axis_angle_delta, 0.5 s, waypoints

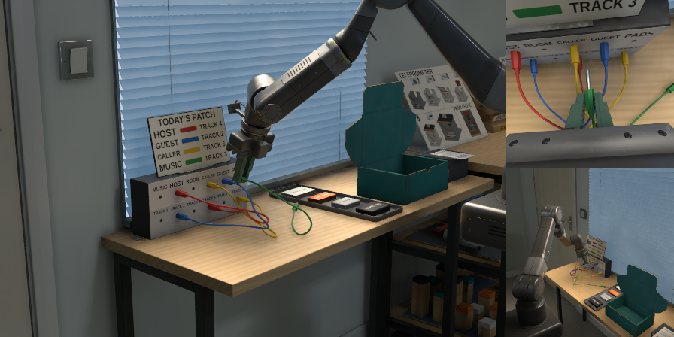R 634 356 132, 37 2 -93, 7 -100 1, 14. Base. Camera -650 1479 552, 72 -65 -23, -67 -74 -1

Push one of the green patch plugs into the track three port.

position: 1.5 7.2 -7.4; rotation: 0.91 -0.34 0.23 0.3; gripper: 0.0
base: 0.0 0.0 0.0
